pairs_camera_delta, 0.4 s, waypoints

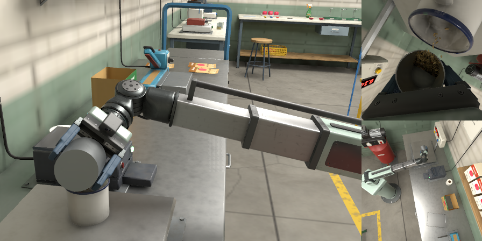R -184 84 656, -33 62 -72, 77 61 17, 82. Camera 528, 3 -93 -36

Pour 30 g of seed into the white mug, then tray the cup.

position x=-1 y=-3 z=+6 rotation rx=-1.2 ry=+0.1 rz=-0.4 grip=-10
